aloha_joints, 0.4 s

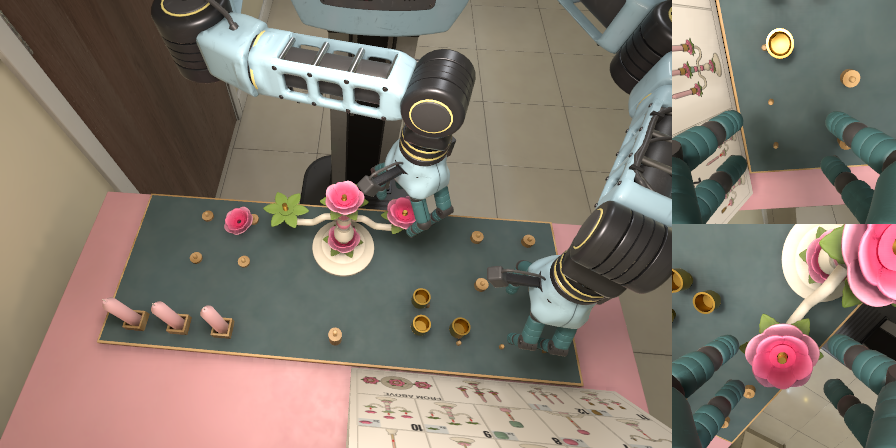R joints 90 2 -86 77 -91 94 38, 453 69 172, 0 0 -100, -79 -61 0, 60, tips 19 -38 131, 19 38 131, -19 38 131, -19 -38 131. L joints 86 33 -86 62 86 -90 24, 597 244 137, 0 0 -100, -100 9 0, 56, tips 19 36 131, 19 -36 131, -19 -36 131, -19 36 131. Torso joints 686. Base. Camera 783 -6 696, -48 -5 -87, -9 100 -1
[1.502, 0.583, -1.494, 1.086, 1.499, -1.578, 0.415, 0.50, 0.019, 0.036, 0.131, 0.019, -0.036, 0.131, -0.019, -0.036, 0.131, -0.019, 0.036, 0.131, 1.564, 0.036, -1.498, 1.352, -1.597, 1.641, 0.655, 0.54, 0.019, -0.038, 0.131, 0.019, 0.038, 0.131, -0.019, 0.038, 0.131, -0.019, -0.038, 0.131, 0.686, 0.000, 0.000, 0.000]

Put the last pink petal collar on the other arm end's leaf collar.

[1.503, 0.581, -1.494, 1.086, 1.499, -1.579, 0.416, 0.51, 0.019, 0.037, 0.131, 0.019, -0.037, 0.131, -0.019, -0.037, 0.131, -0.019, 0.037, 0.131, 1.628, 0.229, -1.423, 1.544, -1.523, 1.732, 0.523, 0.57, 0.019, -0.040, 0.131, 0.019, 0.040, 0.131, -0.019, 0.040, 0.131, -0.019, -0.040, 0.131, 0.686, 0.000, 0.000, 0.000]
